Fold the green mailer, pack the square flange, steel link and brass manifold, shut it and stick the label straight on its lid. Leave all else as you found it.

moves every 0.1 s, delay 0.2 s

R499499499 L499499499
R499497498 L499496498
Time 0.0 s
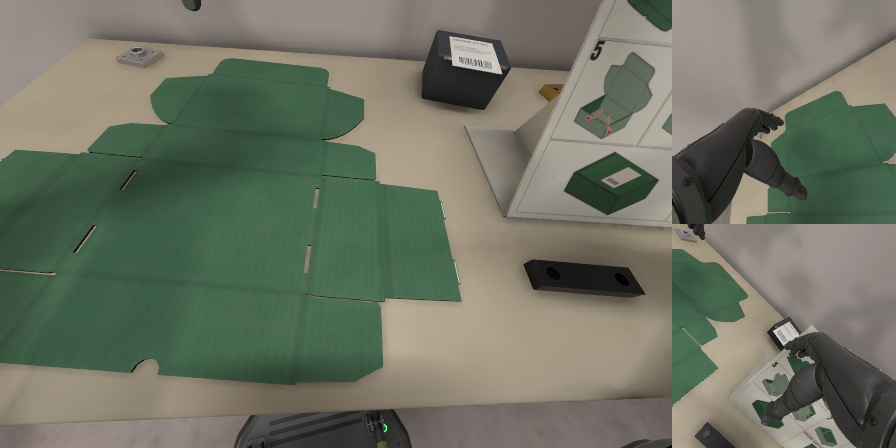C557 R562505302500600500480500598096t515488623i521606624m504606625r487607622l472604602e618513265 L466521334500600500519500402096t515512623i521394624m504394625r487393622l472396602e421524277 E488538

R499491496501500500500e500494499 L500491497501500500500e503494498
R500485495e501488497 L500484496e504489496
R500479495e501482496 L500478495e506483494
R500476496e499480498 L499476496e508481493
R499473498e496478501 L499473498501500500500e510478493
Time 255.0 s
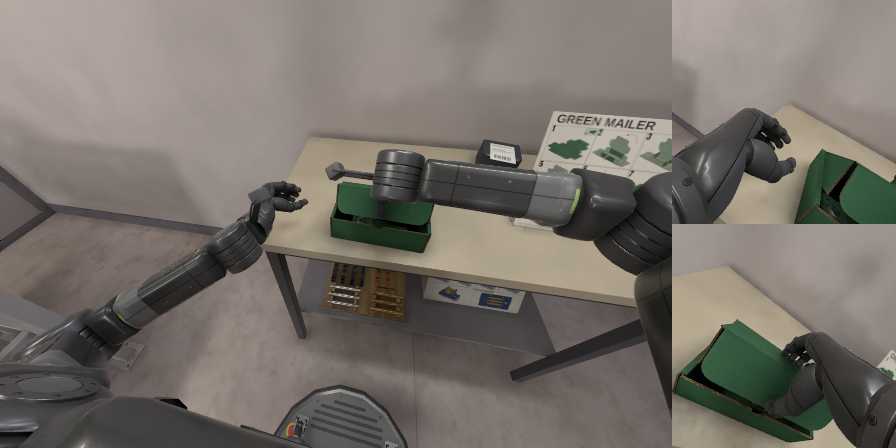C547 R526597359506597524523475594073t515501624i521589626m504589625r488586622l473583611e592551294 L475598363570545556554518418023t515472624i521435625m504434625r488434621l472432609e391607279 E513545

R502515499504499499500 L498496509499514515500
R502515499500500500500i500497500r500499500 L498496509499514515500
R501515498495500501500t500508500m500498500 L498496509499514514500
R501512499493500502500 L499496510499514514500
R502508500 L499495510499514515500
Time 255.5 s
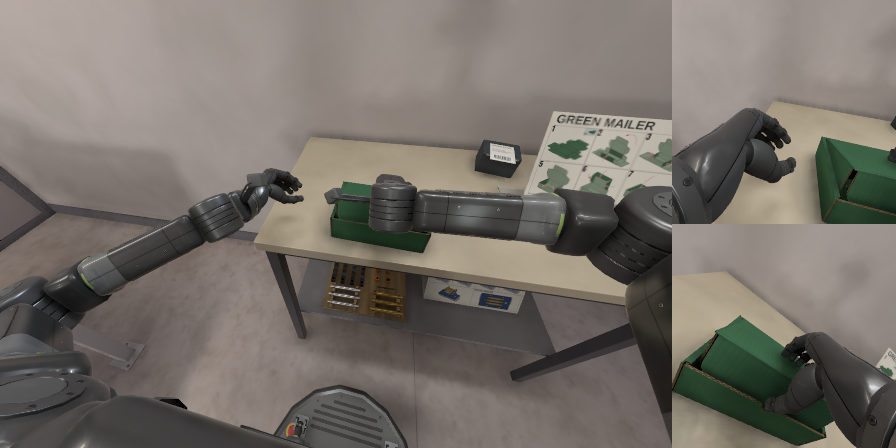C547 R526603358508594532522467592070t515504625i521588626m504589625r488585622l473584611e592556294 L474597367567564538525528407023t515472624i521435625m504434625r488434621l472432609e383590285 E513545

Rm500499501 L499495509499514515500
Rt500508500i500498500m500498501l499501499 L499496509499515515500
Rt500506500i500499500l499501499 L499497509499515515500
Rt500504500m500499501l499502498 L499496509499514515500
Rt500503500i500501500 L500497506499511512500
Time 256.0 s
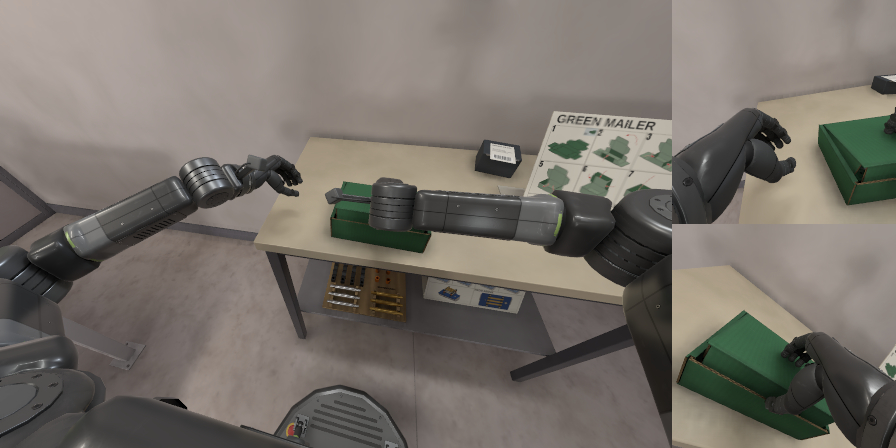C547 R526605358507596528522471593068t515505625i521587626m504588625r488585622l473582611e592557294 L472596371555581520493529404023t515472624i521435625m504434625r488434621l472432609e382579291 E513545

Rt500503500 L501498503500506506500
Rt500503500
Rt500502500 L501499499
hold
R502502500497500501500i500501500
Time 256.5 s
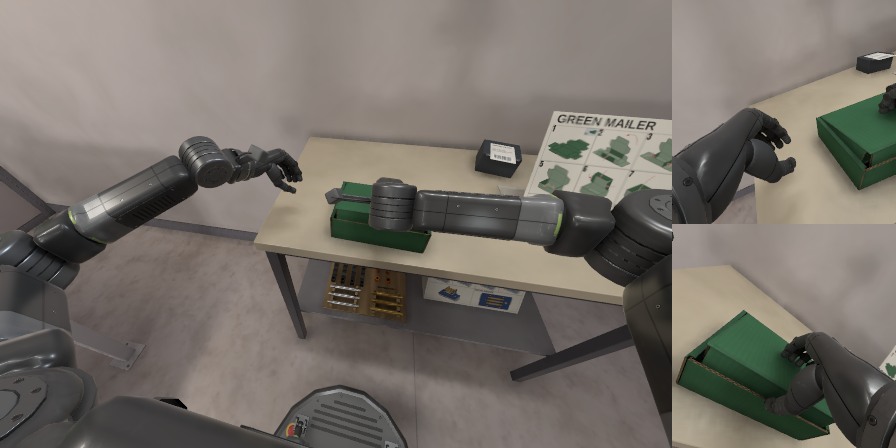C547 R526605358507596528522471593069t515503624i521587626m504588625r488585622l472585609e592557294 L471596373546588513477526406023t515472624i521435625m504434625r488434621l472432609e384576295 E513545

R502501499492500502500
R501500498486500504500
R500501493485500504500
R498503488487500504500m499500500r500505500l500506500e500496500
R497505483491500502500t500499500m500499500l500504500
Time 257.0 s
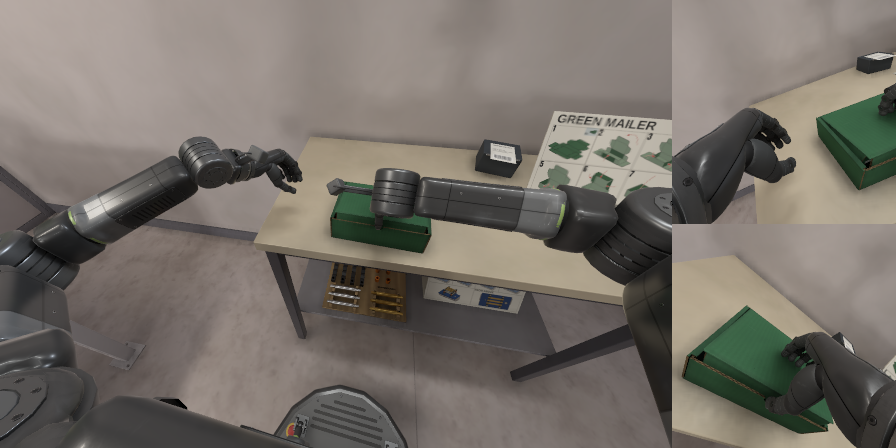C547 R526605357504599516523484596069t515505624i521588626m504589625r488585622l472585609e592556294 L471596373546588513478526406023t515472624i521435625m504434625r488434621l472432609e384576294 E513545

R497506483495500501500
R498504488m500497500l500501500
R500499495m500496500
R500484498
R501467499m500497500
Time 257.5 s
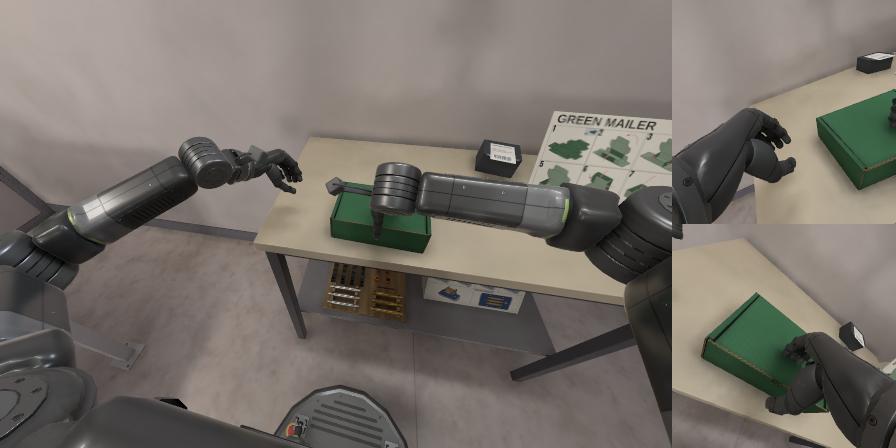C547 R525607350502600505523494597070t515504624i521588626m504591625r488590622l473588610e592556294 L471596373546588513478526406023t515472624i521435625m504434625r488434621l472432609e383576294 E513545

R500456499m501500500
R500458499m500501500e499477499
R500473499
hold
hold
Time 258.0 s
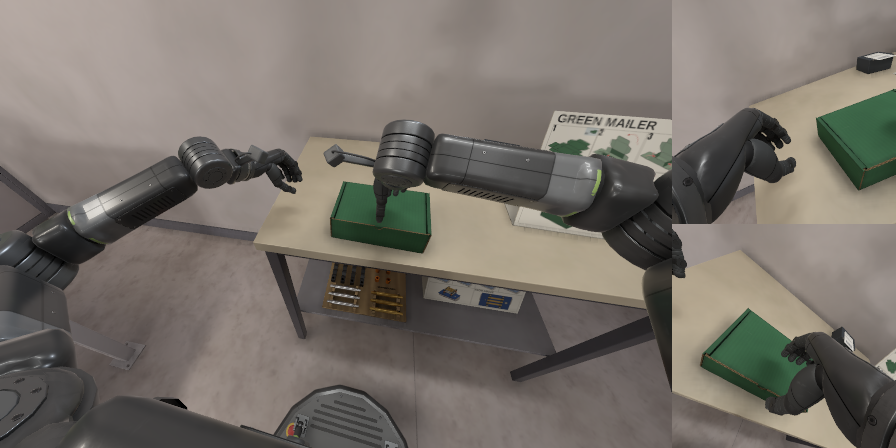C547 R524591350502600505523495597069t515504624i521588626m504588625r488590622l472590609e592548293 L471596373546588513478526406023t515472624i521435625m504434625r488434621l472432609e383575294 E513545

hold
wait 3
R502499498
hold
hold
hold
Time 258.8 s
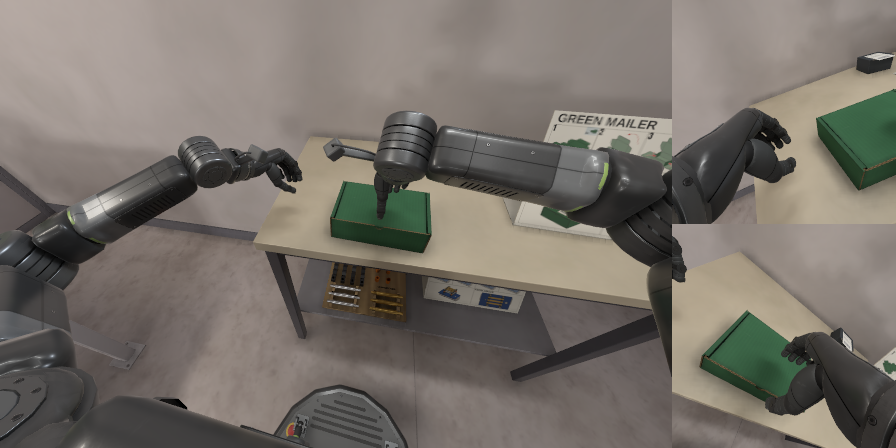C547 R525590350502600505523495597069t515504624i521588626m504589625r488590622l472590609e592547293 L471596373546588513478526406023t515472624i521435625m504434625r488434621l472432609e383575294 E513545

B501499501
B507495505
B519487514
B532478523
B540473528
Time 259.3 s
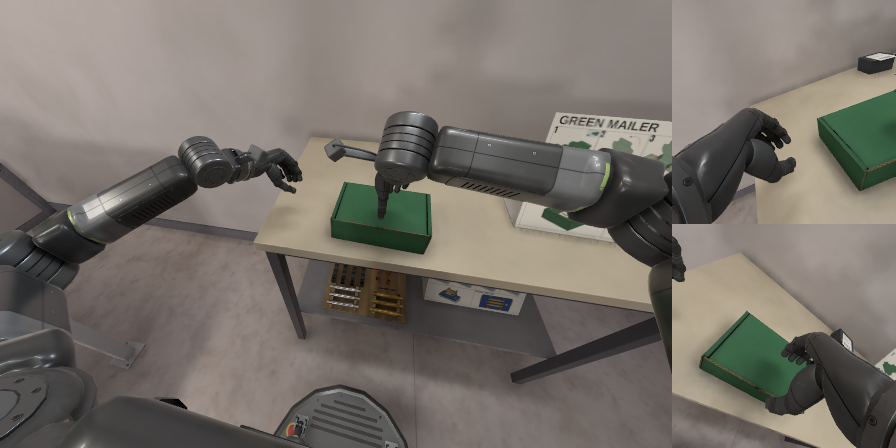C546 R525589350502600505523494597069t515504624i521588626m504589625r488590622l472590609e593547293 L472595373547587514478527406023t515472624i521435625m504434625r488434621l472432609e384576295 E513545

B543471530
B540474528
B532479522
B519487514
R496496495
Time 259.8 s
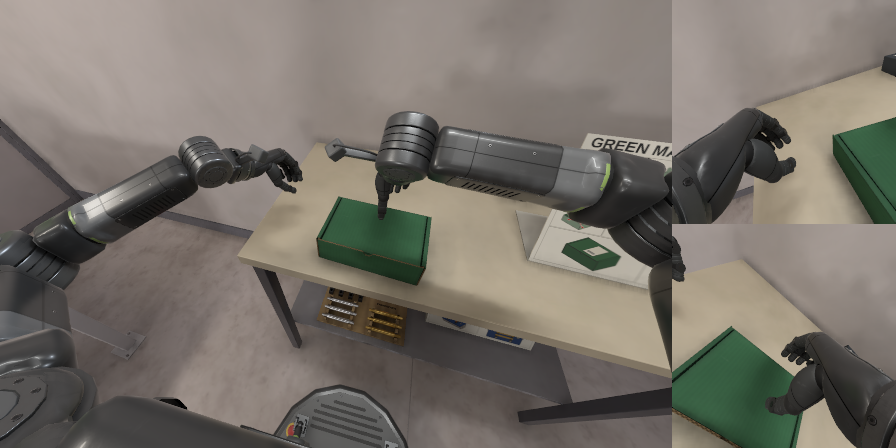C547 R524590350501600504523495597069t515504624i521588626m504589625r488590622l472590609e590547290 L471596373546588513477526406023t515472624i521435625m504434625r488434621l472432609e381575293 E513545

hold
hold
hold
hold
hold
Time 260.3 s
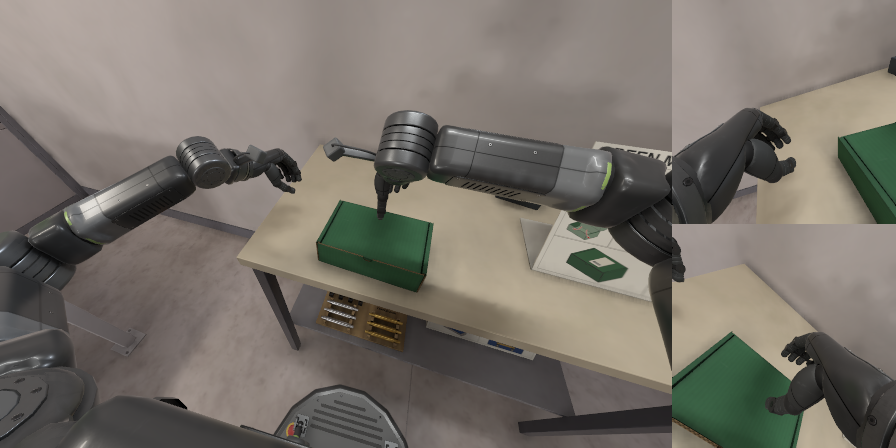C547 R525589350502600505523494597069t515504624i521588626m504589625r488590622l472590609e593546294 L471595373547587514478526406023t515472624i521435625m504434625r488434621l472432609e384575295 E513545

hold
hold
hold
hold
R517503511505503497500t500502500i500499500m500498500r500499500l500499500
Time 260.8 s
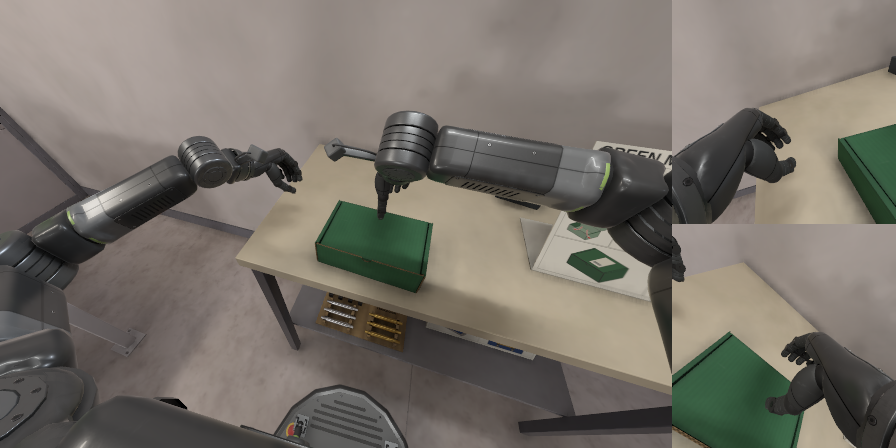C547 R525590350502600505523495597069t515504624i521588626m504589625r488590622l472590609e592547293 L471596373546588513478526406023t515472624i521435625m504434625r488434621l472432609e383575294 E513545

R533507522510506494500t500508500i500494500m500493500r500493500l500493500
R544510522512508493500t500512500i500489500m500488500r500489500l500490500
R548509517513508493500t500512500i500489500m500488500r500489500l500491499
R549509513513508493500t500511500i500488500m500488500r500488500l500490500e521505487
R549509511512508492500t500510500i500494500m500495500r500494500l500495500e518504488
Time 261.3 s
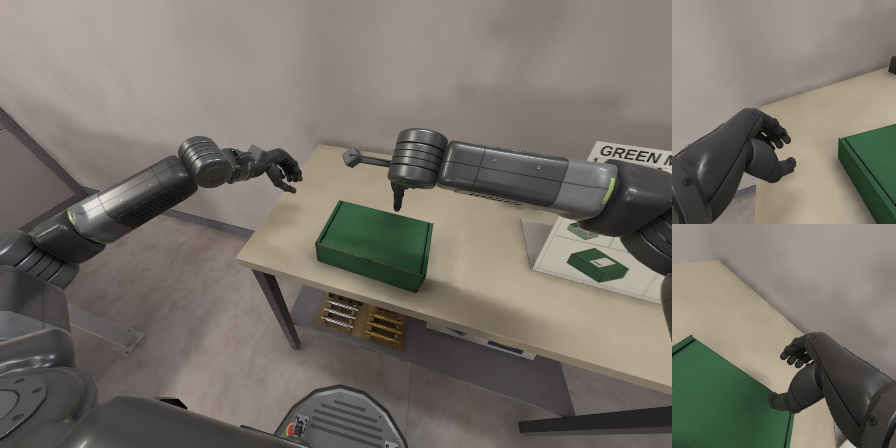C547 R538593358511598517530480593051t515514624i521580626m504579625r488581622l473580609e596548291 L471596373546588513478526406023t515472624i521435625m504434625r488434621l472432609e383575294 E513545

R550509510512508492500t500502500i500494500m500495500r500494500l500495500e517507488
R550510510512508492500t500503500e518510487
R550509509513508493500t500502499i500497499e515510488
R550509509513508493500t500510498i500494499m500497499e514511488
R550509508513508492500t500501500i500499500m500499500e511511490
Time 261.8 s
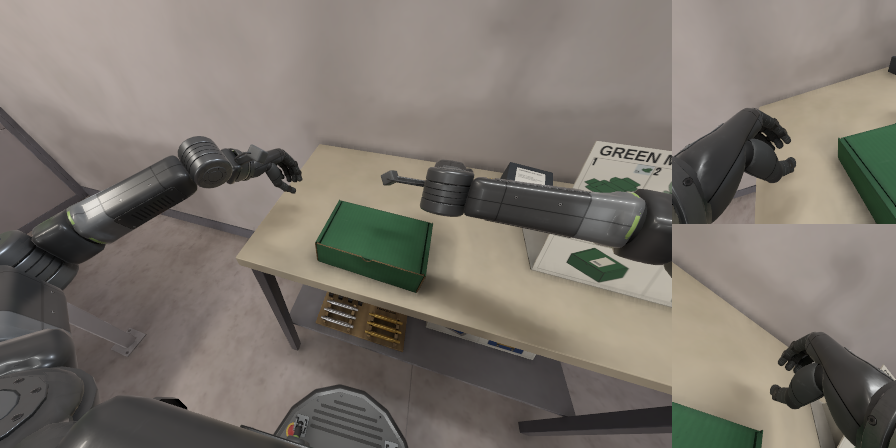C547 R564598366527589535538456581031t515523624i521569626m504569625r488570622l473572609e606552284 L471596373546588513478526406023t515472624i521435625m504434625r488434621l472432609e383575294 E513545

R550509508512508492500t500504500i500498500m500499500e511511490
R550509508512508493500t500496501i500503500m500501500e509513491
R550509508512508493500m500501500e507515492
R550510507513508492500e505514494
R546509507512508493500t500499500e502513497
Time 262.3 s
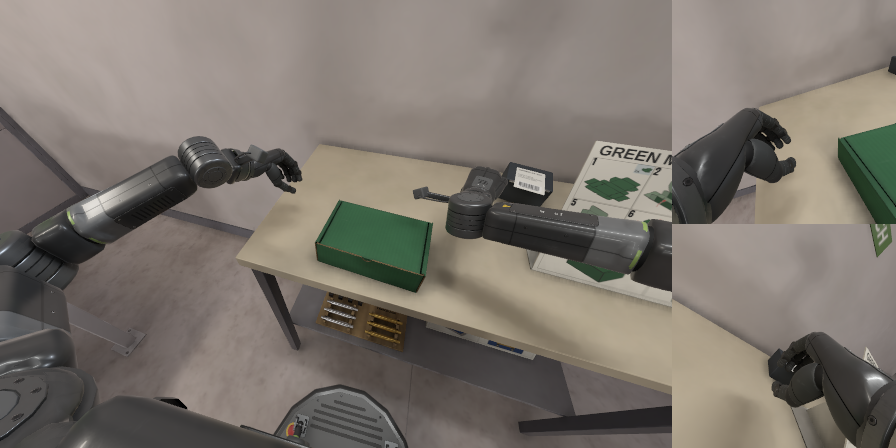C547 R591602371544576549542435563026t515527624i521567625m504568625r488570622l473572609e613558279 L471596373546588513478526406023t515472624i521435625m504434625r488434621l472432609e383576294 E513545

R538507506510506494500e501512498
R530504504508505495500e499509500
R526505502506504496500
R525504503506504496500
R525505503506504496500
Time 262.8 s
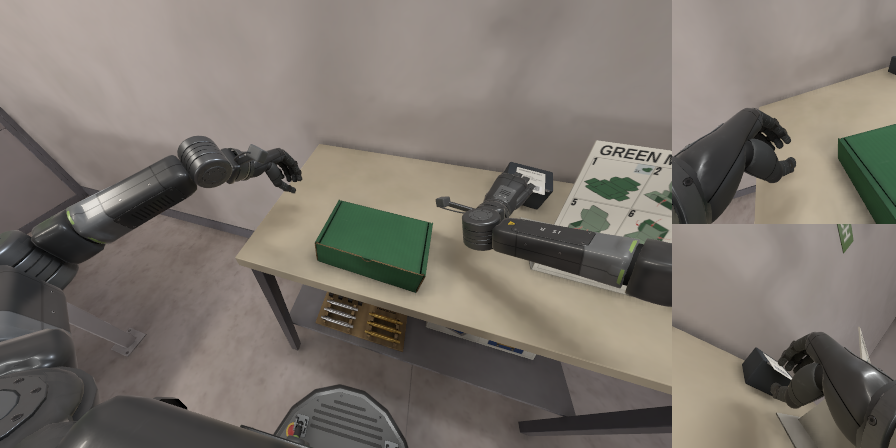C547 R611606375558561555540421546029t515525624i521569625m504568625r488570622l473572609e614564277 L471596373546588513478526406023t515472624i521435625m504434625r488434621l472432609e383575294 E513545

R525504503507504496500
R525505502506504497500
R523505501506504497500
R514503500
R505500500502501499500
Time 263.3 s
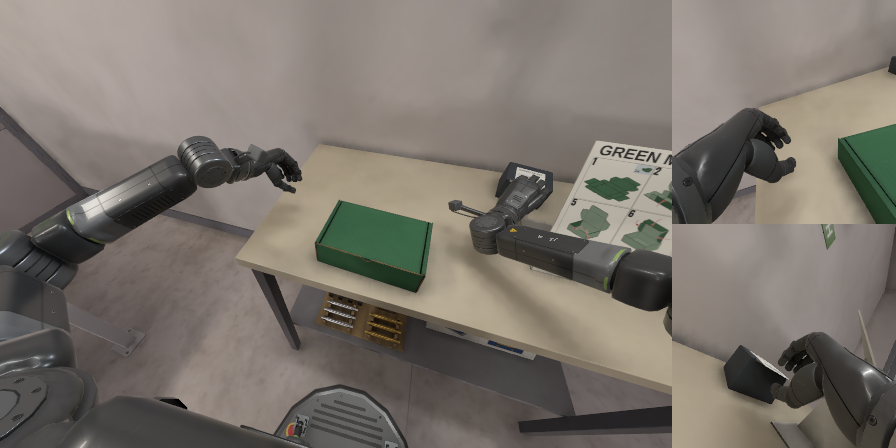C547 R625609377565551556538414534029t515525624i521569625m504568625r488570622l473572609e613569277 L471596373546588513478526406023t515472624i521435625m504434625r488434621l472432609e383575294 E513545

hold
hold
hold
R508499505t500504500i500496500m500495500r500494500l500495500e497497503
R516499511
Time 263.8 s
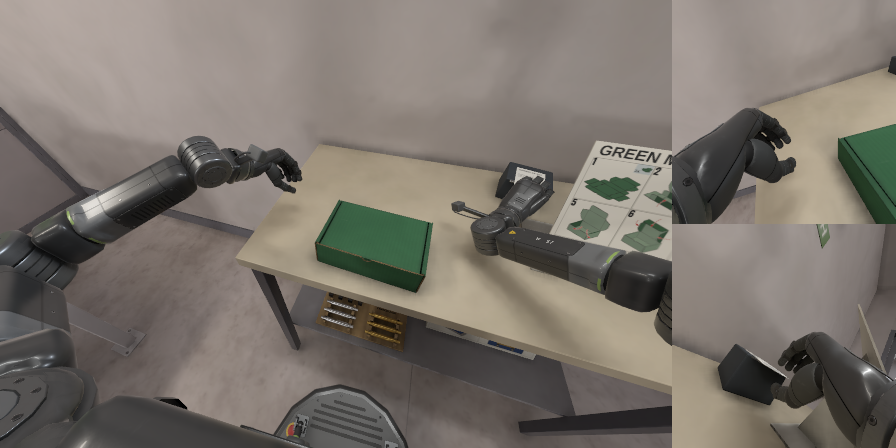C547 R627609377567548557537413531029t515525624i521569625m504568625r488570622l473572609e612571277 L471596373546588513478526406023t515472624i521435625m504434625r488434621l472432609e383575294 E513545

R521498514t500504500i500496500m500495500r500494499l500495500
R518499513t500504500i500496500m500495500r500494499l500495500
R512498507i500496500m500495500r500494500l500495500
Rt500504500i500496500m500495500l500495500
Rt500504500i500496500m500495500r500495500l500495500
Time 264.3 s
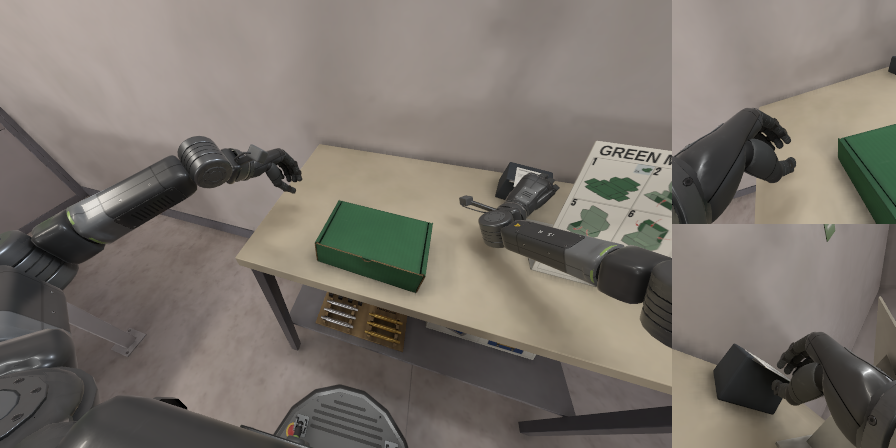C547 R635609383567549557537413531016t515531624i521563625m504561625r488561621l473564609e609571279 L471596373546588513478526406023t515472624i521435625m504434625r488434621l472432609e383575294 E513545

Rt500504500i500496500m500495500r500495500l500495500
Rt499504500i500496500m500495500r500495500l500495500
Rt499504500i500496500m500495500r500496500l500495500
Rt500504500i500496500m500499500l500496500
Rt501500500i500495500m500500499
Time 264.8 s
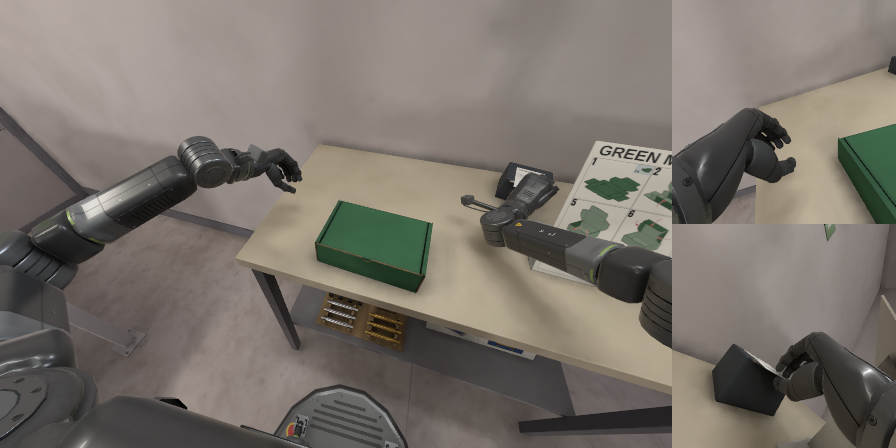C547 R635609384567548557537413531004t515536624i521557625m504554626r488553622l473556609e609572280 L471596373546588513478526406023t515472624i521435625m504434625r488434621l472432609e383575294 E513545

Rt500502499m500498499r500499500l500498500
Rt501509497i500497498m500495498r500496500l500497500
Rt501518494i499494497m501494498
Rt502523491i499491496m501493497r501496498
Rm501492496r501494497
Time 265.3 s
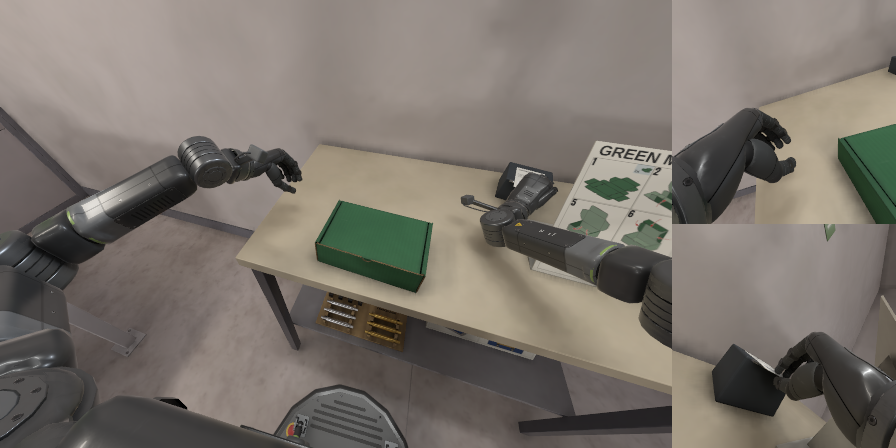C547 R635609384567548557537412531001t515537624i521553625m504553626r487551623l473551609e609572280 L471596373546588513478526406023t515472624i521435625m504434625r488434621l472432609e383575294 E513545

R501500500t502520492
R501493501497500502500t502519492r501494497
R502485502495500504500
R504479504495500504500m500493497
R504478505496500504500
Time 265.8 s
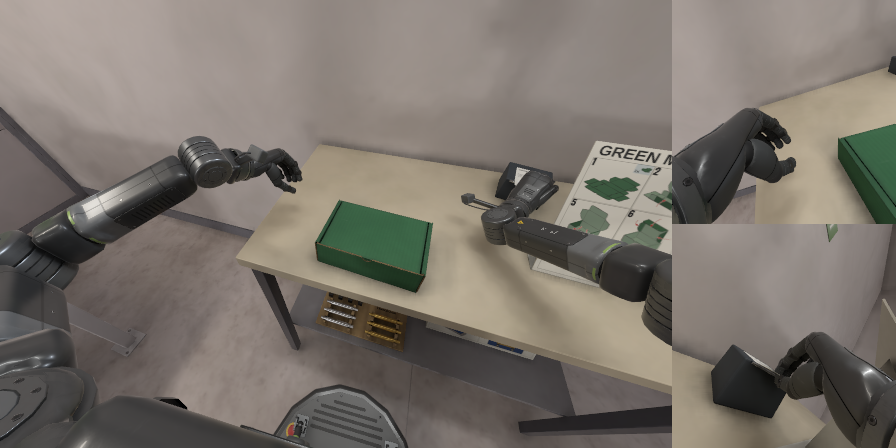C547 R635607384566550555537414534000t515540624i521552625m504552625r487550622l473550609e610571280 L471596373546588513478526406023t515472624i521435625m504434625r488434621l472432609e383575294 E513545

R503478505497500503500i499491496r500499500e502484501
R502479505498500502500
R503479506t502516493i500490495
R503479507
R501480506502500499500
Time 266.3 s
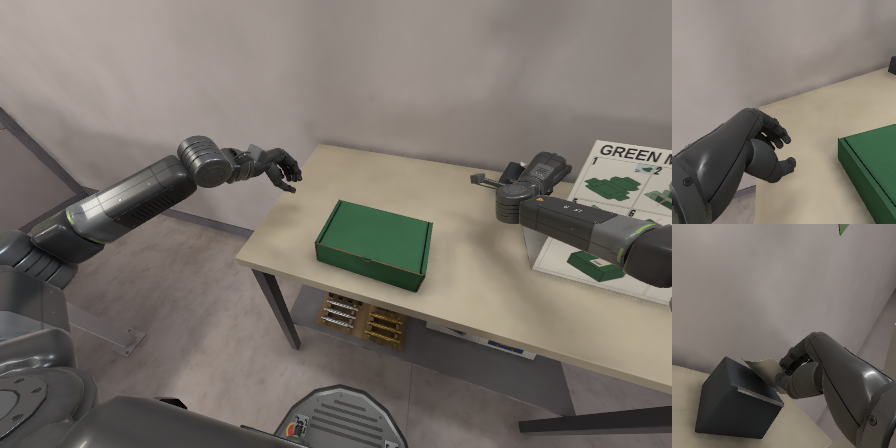C547 R637597387564557552542418539000t515542623i520553625m504551625r488547621l473550609e612563279 L471595373546588513478526406023t515472624i521435625m504434625r488434621l472432609e383575294 E513545

R499481506504500497500
R497481506506500496500
R496482506507500496500
R497488503505500497500t501515494r500499500
hold
